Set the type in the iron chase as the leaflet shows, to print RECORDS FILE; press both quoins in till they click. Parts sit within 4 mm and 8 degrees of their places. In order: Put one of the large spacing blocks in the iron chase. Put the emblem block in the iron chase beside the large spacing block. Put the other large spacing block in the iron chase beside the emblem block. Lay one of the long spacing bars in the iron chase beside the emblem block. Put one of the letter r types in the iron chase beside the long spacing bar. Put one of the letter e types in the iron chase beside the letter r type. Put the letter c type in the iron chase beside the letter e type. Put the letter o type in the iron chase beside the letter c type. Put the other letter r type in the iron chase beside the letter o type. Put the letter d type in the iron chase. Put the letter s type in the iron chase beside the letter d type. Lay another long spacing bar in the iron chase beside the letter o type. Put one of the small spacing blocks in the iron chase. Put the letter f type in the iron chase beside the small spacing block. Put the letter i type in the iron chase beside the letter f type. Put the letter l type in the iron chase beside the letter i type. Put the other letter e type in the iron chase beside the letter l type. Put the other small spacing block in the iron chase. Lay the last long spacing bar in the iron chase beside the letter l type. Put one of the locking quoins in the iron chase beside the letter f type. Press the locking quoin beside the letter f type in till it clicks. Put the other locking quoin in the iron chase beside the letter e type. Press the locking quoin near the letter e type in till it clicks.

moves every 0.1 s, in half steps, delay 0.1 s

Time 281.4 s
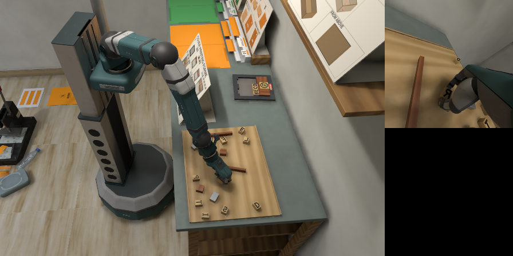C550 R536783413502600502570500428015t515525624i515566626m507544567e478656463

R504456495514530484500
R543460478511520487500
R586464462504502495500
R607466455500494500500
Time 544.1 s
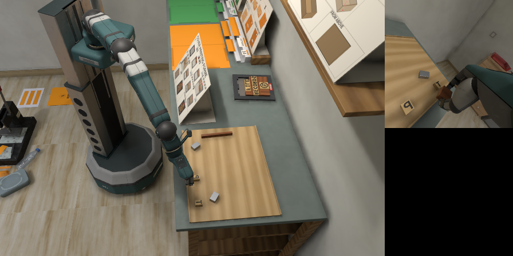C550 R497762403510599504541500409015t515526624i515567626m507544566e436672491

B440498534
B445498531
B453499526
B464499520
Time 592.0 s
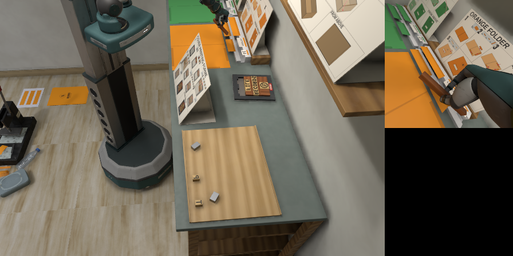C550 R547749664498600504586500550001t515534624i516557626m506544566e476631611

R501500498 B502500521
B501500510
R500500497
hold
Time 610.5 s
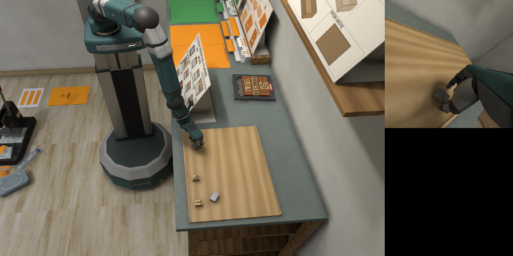C550 R508781460503600502565500424023t515520625i515573625m506544575e460648503

hold
hold
Rt500506500i500495500
hold
Rt500506500i500495500
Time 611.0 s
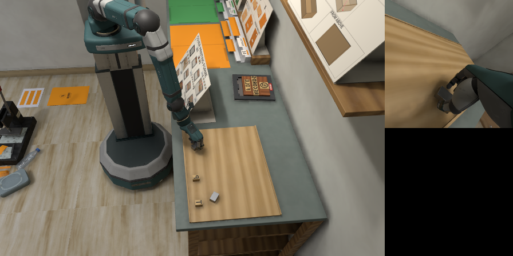C550 R508783460503600502565500424022t515521625i515573625m506544575e460650503

Rt500505500i500495500
Rt500505500i500495500
Rt500505500i500495500
Rt500501499i500498499
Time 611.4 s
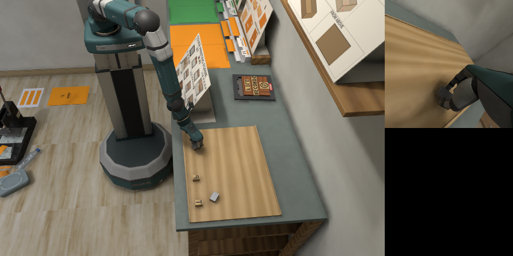C550 R508783460503600502565500424012t515528625i515567626m506544575e460650503

Rt500505498i501494498m500500498
Rm500500497
Rt500506499i501495499m500500497
Rm500500497
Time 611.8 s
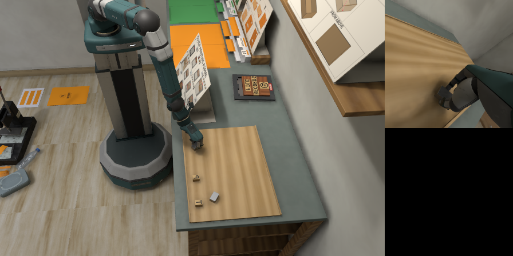C550 R508783460503600502565500424011t515528624i515565625m506544572e460650503

Rm500500497
Rm500500497
hold
R500502502m500500497
R498502502500498500500
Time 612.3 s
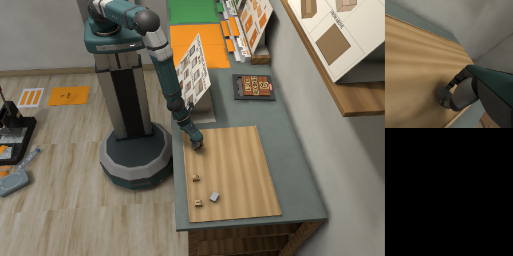C550 R508783460503600502565500424011t515529624i515566625m507544569e460650503

R496502502493486507500
R495502505486470516500
R495502507480464519500
R495502507480466517500
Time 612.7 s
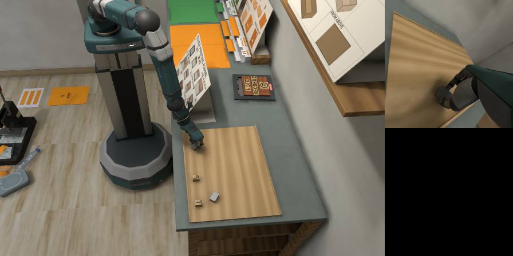C550 R507783460497600497573500432011t515529624i515566625m507544566e461650503

R494502503487478510500
R496498501
R498484500
R500468500502504498500
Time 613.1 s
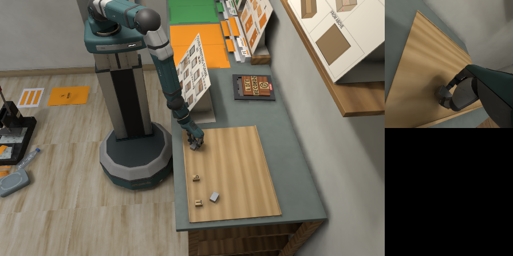C550 R506783460491599486584500445011t515529624i515566625m507544566e461649504

R500458498511518493500
R507456495519530488500
R548468480516526486500
R592484466511514491500
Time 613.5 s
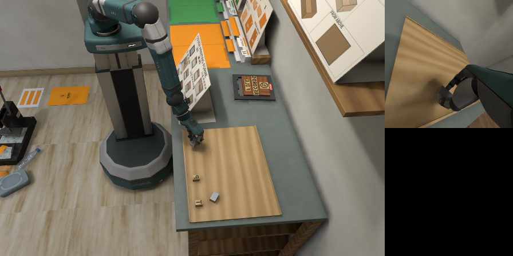C550 R506775460495600494576500436011t515529624i515566625m507544566e459642505

R614492463509506493500
R616494473507504493500
R612494510503496494500
R609496547499486496500t501505499
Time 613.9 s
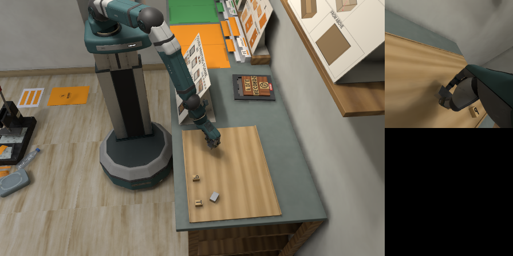C550 R529773454501600502572501430011t515529624i515566625m507544566e464651507

R609498565500480498500
R601500564500482500500
R562500541500488500500
R520500516
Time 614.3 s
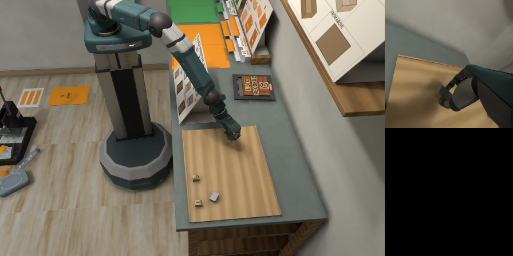C550 R551773465501600503579501439011t516529624i515566625m507544566e472660515

R502498504500500498500
hold
B501500499
B510500496
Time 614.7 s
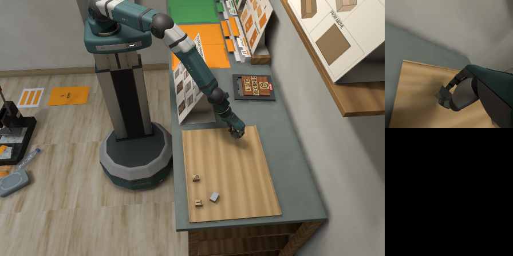C550 R554773467502600503580500440011t516529625i515566625m507544566e473661516

B524500490
B537500485
B541499484
B534500486
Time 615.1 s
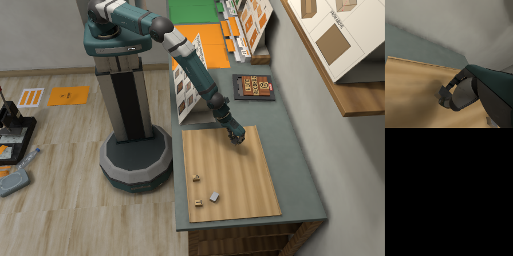C550 R553773454502600503579500438011t516529625i515566625m507544566e473661505

B518500493
B505500503
B499500515
B498500528
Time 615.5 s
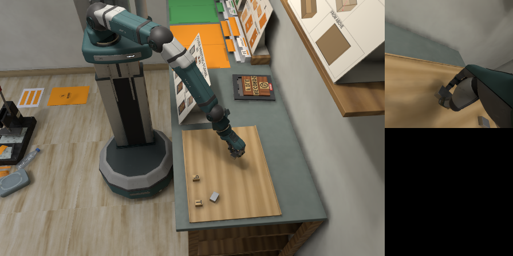C550 R552773441502600503577500437011t516529625i515566625m507544566e473661494

R502500498 B498500540
R502500502 B499500552
B498500561
B497500568
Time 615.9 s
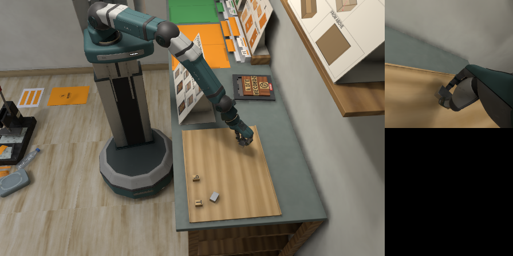C550 R564773460502600503584500446011t516529625i515566625m507544566e480661503

R498498500 B497500573
R500498502 B498500576
B498500577
B497500575
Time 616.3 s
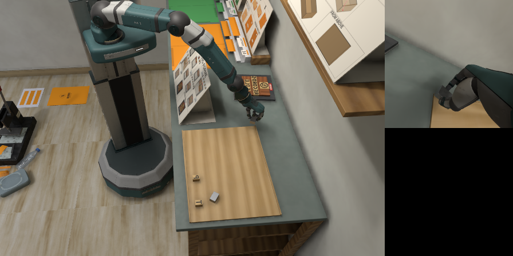C550 R581773498501600504594500465011t516529625i515566625m507544566e490661522

B497500569
B498500562
B498500554
R499500497 B498500544
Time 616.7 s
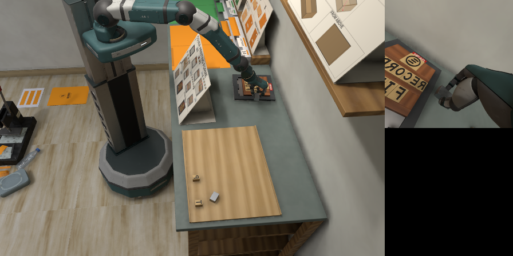C550 R590773538500600504599500485011t516529625i515566625m507544566e496661542

B499500532
R499498497 B499500519
hold
R499500497
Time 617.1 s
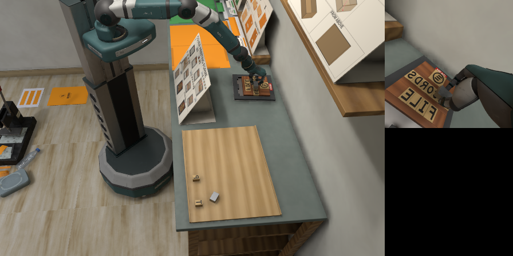C550 R591773557500600503600500496011t516529625i515566625m507544566e497661553

hold
hold
hold
R452500498499498497500t502507498i501493498
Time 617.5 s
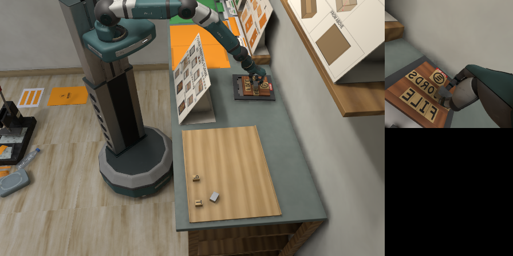C550 R591773557500600504600500496011t516529625i515566625m507544566e497661553

R408502496497498496500t502509498i501492498m500501498
R402508495497498496500i501491498
R423518497499498497500m500501498
R458516499m500500498
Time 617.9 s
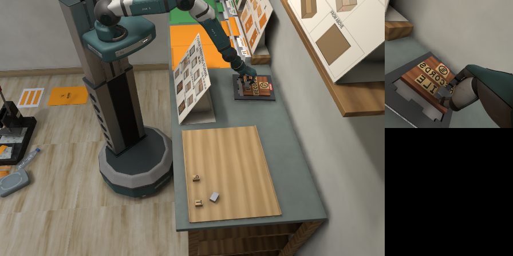C550 R577773556503600502600497497011t517529624i515566625m507545565e496650552

R485506499
hold
hold
hold
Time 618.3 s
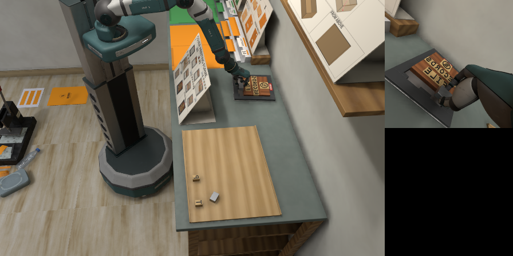C550 R571776556503600502600497497011t517529624i515565625m507545563e495648552

hold
hold
R499500502
R501500503t500509498
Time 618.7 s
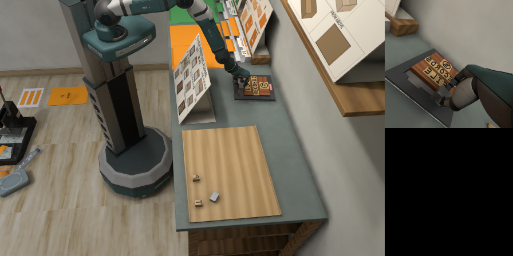C550 R571776556503600502600497497011t517529624i515565625m507545563e495648552

hold
hold
hold
R486472545500492500500
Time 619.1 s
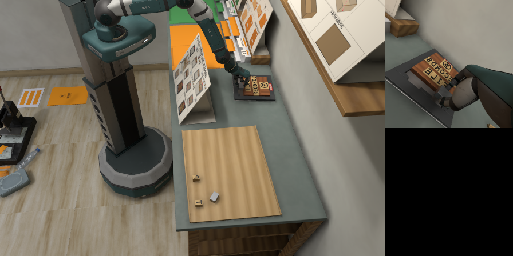C550 R572776556503600502600497497011t516529625i515566625m507545563e495649552

R474442588500484500500
R469428605500480500500
R468430607500480500500
R468430607500480500500
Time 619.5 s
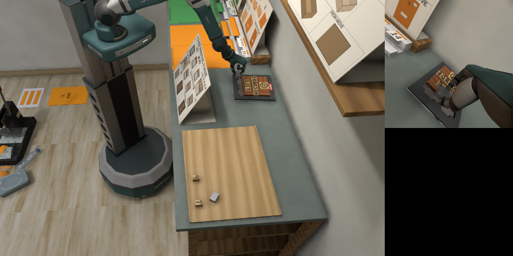C550 R566764574503600502600497508011t516529625i515566625m507545563e492639560

R467430609500480500500
R468430612499480502500
R468430612501480503500
R467428611502480501500
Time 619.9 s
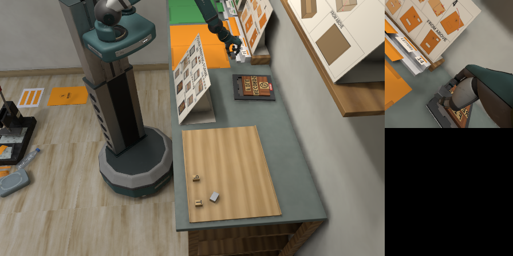C550 R560749596503600502597497523011t516529625i515566625m507545563e485626570

R467428611500480500500
R467430611500478500500
R467432609500480500500
R467432609502480501500
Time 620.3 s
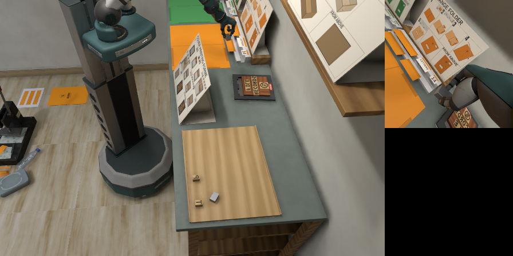C550 R553735619502600503592497538011t516529625i515566625m507545563e475617579

R470434604502482501500
R480458566500488500500
R490486524
Rt499509498
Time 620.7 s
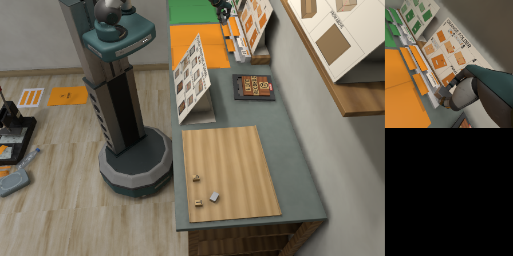C550 R548724635502600503588497548011t516529625i515566625m507545563e468612584

hold
hold
hold
hold
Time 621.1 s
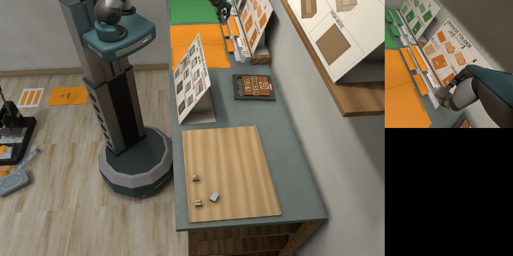C550 R548724636502600503588497548011t515529625i515566625m507545563e468612585

R499500502
hold
hold
hold
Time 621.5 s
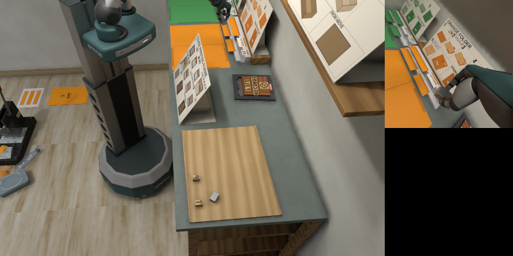C550 R548724636502600503588497548011t515529625i515566625m507545563e468612585

hold
B500500499
B500500494
B500500486
R499498497t502509498 B500500478
B500500471
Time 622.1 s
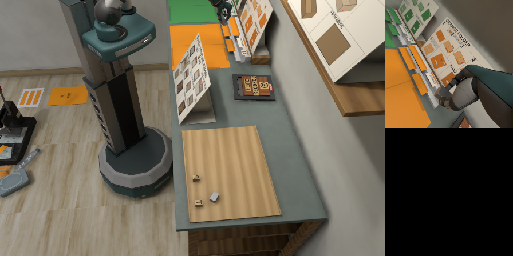C550 R549724633502600503589497546011t515529625i515566625m507545563e468612584

R501498498 B501500464
R501500498 B501500458
B500500452
B500500445
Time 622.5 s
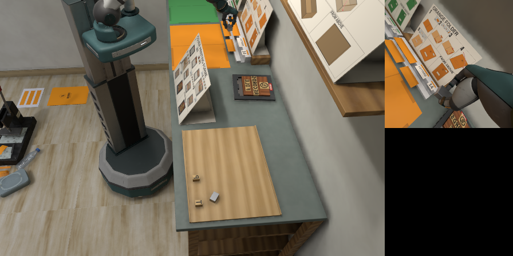C550 R556724617502600503593497537011t516529625i515566625m507545563e470612576

R498498499 B501500439
B501500435
B501500431
B501500426
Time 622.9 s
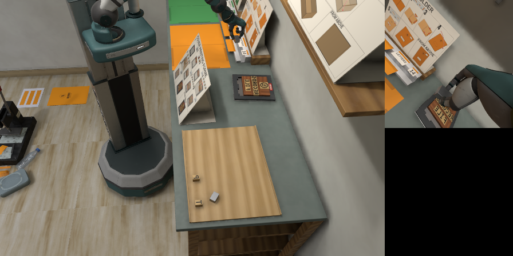C550 R563724589503600503598497520011t516529625i515566625m507545563e472612564

B501500423
R500498498 B500500420
B501500418
R498500498500502500500 B501500416
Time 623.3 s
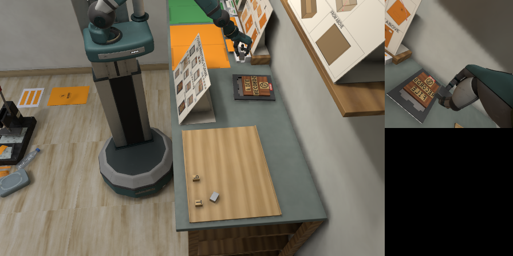C550 R565724551503600502600497497011t516529625i515566625m507545563e470612547

R498500498 B501500415
B501500415
R500498500500500500500 B501500416
B501500416
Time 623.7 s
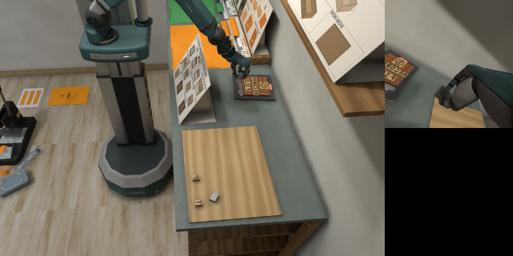C550 R557724509504600501596497471011t516529625i515566625m507545563e464612530

B501500418
B501500420
B501500423
Rt500509497 B501500427
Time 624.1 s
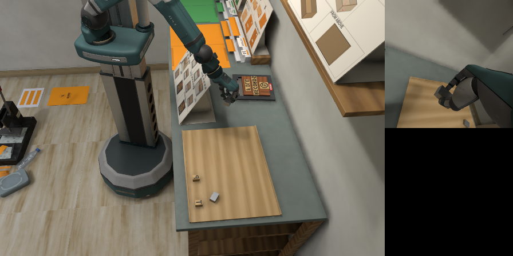C550 R539724473504600501586497449011t516529625i515566625m507545563e455612515

B500500431
R498500501 B500500436
R500498503 B501500441
B501500447
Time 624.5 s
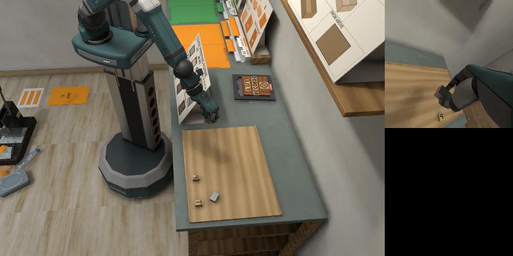C550 R518724446504600500573497432011t516529624i515566625m507545563e444612505

B501500453
B500500459
R502500501 B500500465
B500500473
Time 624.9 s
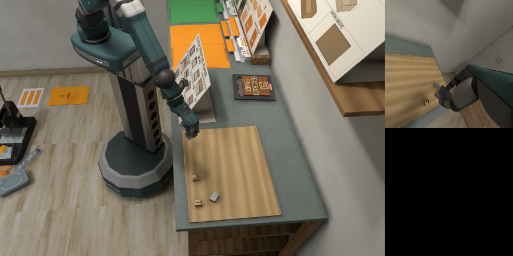C550 R499724430504600499562497422011t516529624i515566625m507545563e435612500

B501500480
B500500487
R501498503
B500500502
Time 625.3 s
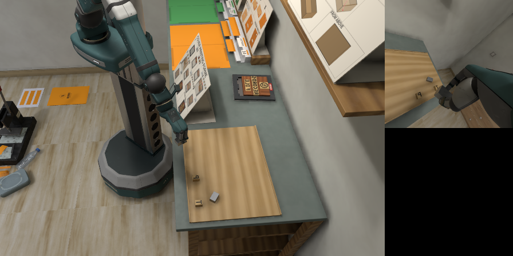C550 R491724424504600499557497418011t516529624i515566625m507545563e431612497

B501500510
B502500517
B502500524
R502500501 B502500530
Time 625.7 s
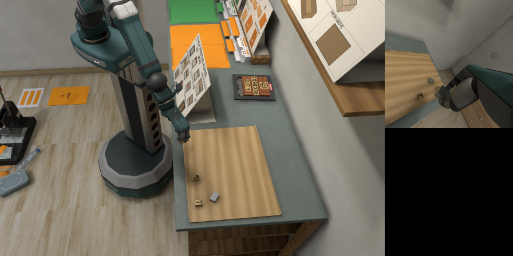C550 R494724426504600499559497419011t516529624i515566625m507545563e432612498

B502500537
B503500543
R500500500500498500500 B503500549
B504500554
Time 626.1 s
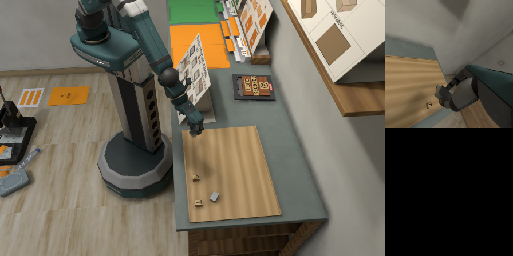C550 R507724436504600500567497426011t516529624i515566625m507545563e438612501

B504500559
R500498503500500500500 B505500564
B505500569
B505500573
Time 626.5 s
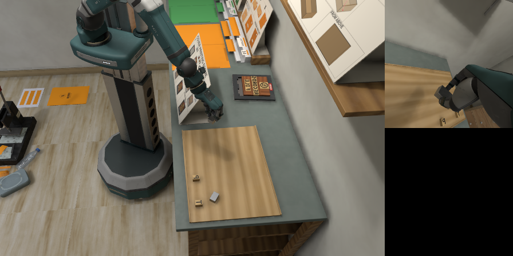C550 R527724455504600500580497439011t516529624i515566625m507545563e447612507

B505500576
B506500579
B506500582
R500500500 B506500583
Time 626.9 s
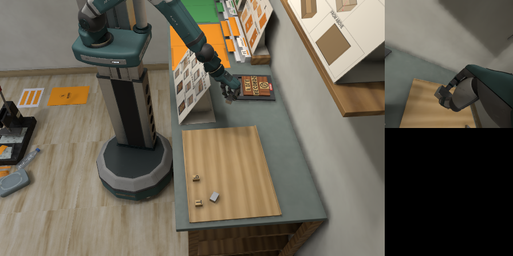C550 R546724484504600501591497459011t516529624i515566625m507545563e457612516

B506500585
B506500585
B506501586
B506501586
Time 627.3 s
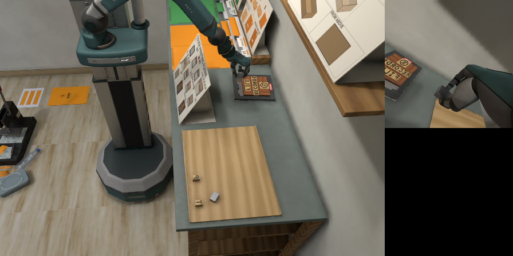C550 R560724520503600502599497483011t516529624i515566625m507545563e465612530

B506501584
B506501582
B506501579
B505500577
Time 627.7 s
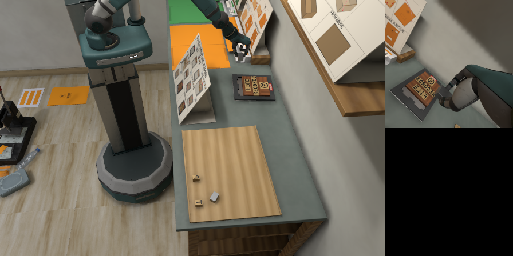C550 R563724559503600502600497508011t516529624i515566625m507545563e470612544

B505500573
B505500570
B505500566
B504500561
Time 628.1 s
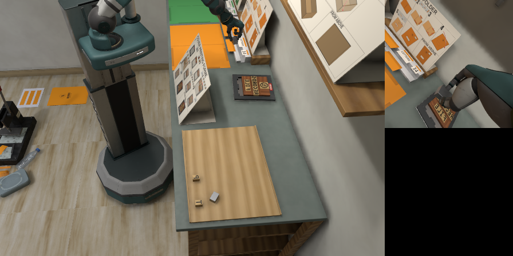C550 R559724593502600503595497530011t516529624i515566625m507545563e470612558

B504500555
R498498499 B504500550
B503500544
R501498498 B502500538
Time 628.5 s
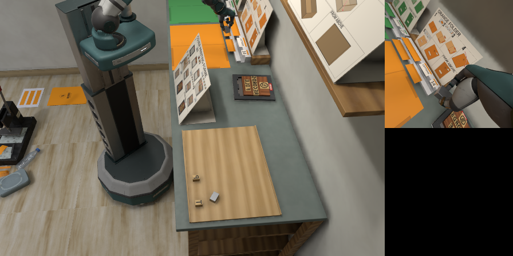C550 R550724618502600503589497546011t516529624i515566625m507545563e469612568

B502500531
R500500500 B502500524
B502500517
R502500497 B501500511
